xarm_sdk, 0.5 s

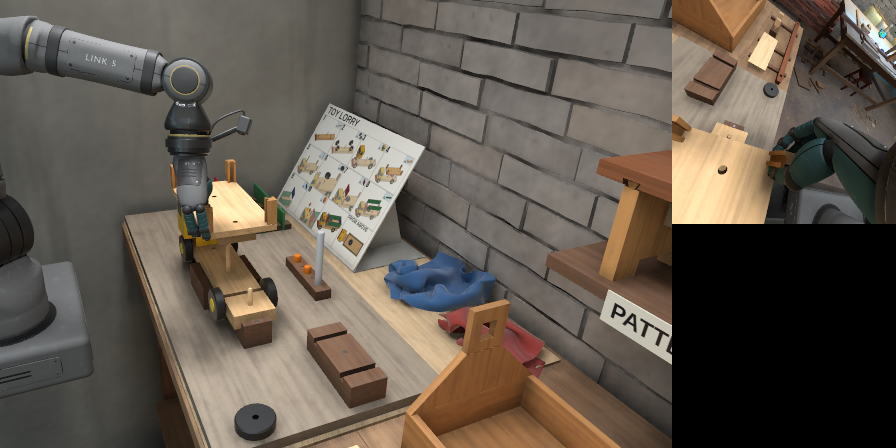R 351 -145 212, 19 32 -93, -42 -83 -37, 7, tips 13 28 103, 21 53 105, 5 42 104. Camera 147 -914 576, 45 79 -41, 88 -47 6
arm.set_servo_cartesian([351.2, -144.6, 211.5, -158.4, -1.3, -27.1])
arm.set_gripper_position(69)
arm.move_thumb(13.1, 28.4, 103.4)
arm.move_index(21.3, 53.2, 105.0)
arm.move_middle(5.2, 41.8, 103.9)

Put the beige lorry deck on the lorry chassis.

arm.set_servo_cartesian([357.8, -195.6, 176.4, -158.1, -1.8, -27.3])
arm.set_gripper_position(0)
arm.move_thumb(13.3, 36.5, 100.4)
arm.move_index(18.3, 41.3, 101.0)
arm.move_middle(5.1, 40.5, 103.5)
